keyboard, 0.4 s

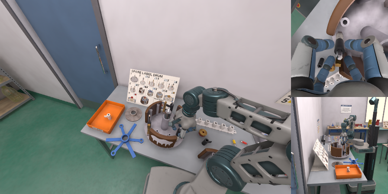R 199 556 293, 1 100 -1, 27 0 96, 40, tips 0 -30 158, 29 0 158, 0 29 158, -30 0 158. Base. Camera 741, 0 71 70, 100 0 0

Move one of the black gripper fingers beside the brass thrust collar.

> f13 x34 thumb 0 8 -3 index -10 0 -4 middle 0 -10 -4 ring 9 0 -4
